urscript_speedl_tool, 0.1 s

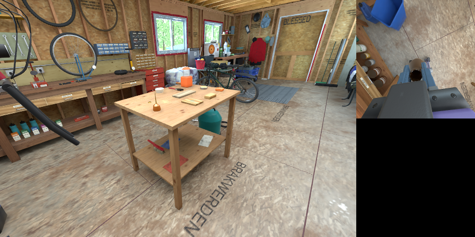R -372 132 -567, -18 98 -11, -50 0 86, 29. Base. Camera 1289, -2 42 91, 100 5 0

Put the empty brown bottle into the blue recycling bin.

speedl(in_tool([0.000, 0.000, 0.000, 0.00, 0.00, 0.00]), a=5)
rq_move(255)
set_base([0.043, -0.003, -0.02])
